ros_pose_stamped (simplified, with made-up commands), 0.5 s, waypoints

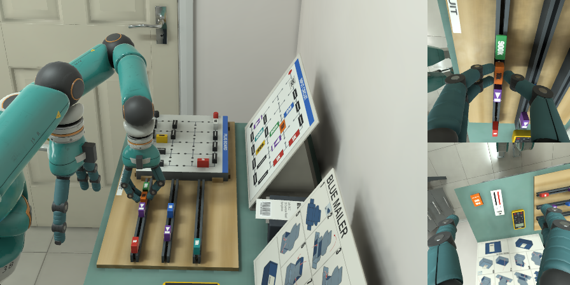R 372 -146 305, 0 0 -100, 0 100 0, 126, tips 0 -75 146, 12 74 147, -12 74 147. L 379 234 60, 1 0 -100, 99 15 1, 13, tips 0 15 146, 12 -14 147, -12 -15 147. Base. Camera 730 -906 931, -13 84 -52, 99 16 2
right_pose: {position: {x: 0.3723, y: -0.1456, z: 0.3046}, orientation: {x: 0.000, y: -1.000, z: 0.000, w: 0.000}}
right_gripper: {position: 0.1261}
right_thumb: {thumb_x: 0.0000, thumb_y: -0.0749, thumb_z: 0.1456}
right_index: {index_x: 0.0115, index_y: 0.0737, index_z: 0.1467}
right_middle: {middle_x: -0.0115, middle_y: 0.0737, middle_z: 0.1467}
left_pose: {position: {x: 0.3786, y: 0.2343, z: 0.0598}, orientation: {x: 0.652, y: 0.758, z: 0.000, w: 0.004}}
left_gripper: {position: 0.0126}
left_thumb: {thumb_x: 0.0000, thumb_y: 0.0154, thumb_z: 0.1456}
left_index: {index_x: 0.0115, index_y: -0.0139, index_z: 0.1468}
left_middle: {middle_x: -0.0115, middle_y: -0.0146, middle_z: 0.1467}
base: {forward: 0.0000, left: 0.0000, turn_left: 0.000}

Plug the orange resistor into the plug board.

right_pose: {position: {x: 0.3725, y: -0.1457, z: 0.3044}, orientation: {x: 0.000, y: -1.000, z: 0.000, w: 0.000}}
left_pose: {position: {x: 0.3821, y: 0.2453, z: 0.1116}, orientation: {x: 0.652, y: 0.758, z: -0.002, w: 0.003}}
left_gripper: {position: 0.0000}
left_thumb: {thumb_x: 0.0000, thumb_y: -0.0144, thumb_z: 0.1271}
left_index: {index_x: 0.0115, index_y: 0.0107, index_z: 0.1335}
left_middle: {middle_x: -0.0115, middle_y: 0.0084, middle_z: 0.1345}
base: {forward: -0.0001, left: -0.0002, turn_left: 0.000}
